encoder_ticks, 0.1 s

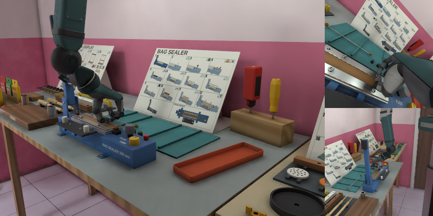R joints 55 82 108 -50 5, 325 -347 869, 7 -1 -100, 52 -85 4, 0, tips 15 37 106, 20 55 108, 6 44 70. Torso joints 936. Base. Camera -499 -458 1138, 96 -5 -26, -6 -100 -1
2673,2986,3278,1480,2102,0,15,37,106,20,55,108,6,44,70,936,0,0,2048

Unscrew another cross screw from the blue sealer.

2673,2988,3276,1481,2102,0,15,45,103,21,47,105,6,44,70,936,0,0,2048
